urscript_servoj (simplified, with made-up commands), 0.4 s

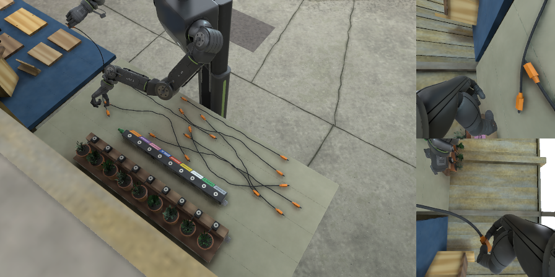R joints 29 106 -51 129 -29 -20 73, 487 -386 325, 75 -32 -58, 58 74 34, 3, tips 14 28 90, 15 49 92, 5 38 53, -8 37 47, -18 35 43. L joints 35 -8 -61 69 -23 -77 21, 553 -58 73, 30 56 -77, -88 48 0, 15, tips 14 -20 91, 14 -59 91, 5 -37 63, -8 -34 55, -18 -32 50. Torso joints 824. Base. Camera 614 990 1314, -28 -41 -87, -82 57 0
right: servoj([0.5112, 1.8455, -0.8893, 2.2570, -0.5078, -0.3429, 1.2683])
right: rq_move(246)
right: set_thumb([0.014, 0.028, 0.090])
right: set_index([0.015, 0.049, 0.092])
right: set_middle([0.005, 0.038, 0.053])
right: set_ring([-0.008, 0.037, 0.047])
right: set_little([-0.018, 0.035, 0.043])
left: servoj([0.6156, -0.1355, -1.0645, 1.1993, -0.4035, -1.3456, 0.3720])
left: rq_move(208)
left: set_thumb([0.014, -0.020, 0.091])
left: set_index([0.014, -0.059, 0.091])
left: set_middle([0.005, -0.037, 0.063])
left: set_ring([-0.008, -0.034, 0.055])
left: set_little([-0.018, -0.032, 0.050])
set_torso([0.824])
set_base([0.000, 0.000, 0.0000])

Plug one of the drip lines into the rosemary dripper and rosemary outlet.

right: servoj([0.5102, 1.8479, -0.8859, 2.2576, -0.5040, -0.3415, 1.2677])
right: rq_move(255)
right: set_thumb([0.014, 0.034, 0.087])
right: set_index([0.016, 0.042, 0.088])
right: set_ring([-0.008, 0.036, 0.047])
left: servoj([0.6485, -0.1708, -1.1878, 1.0485, -0.3837, -1.3850, 0.5860])
left: set_ring([-0.009, -0.035, 0.056])
set_torso([0.823])
set_base([0.000, 0.000, 0.0002])
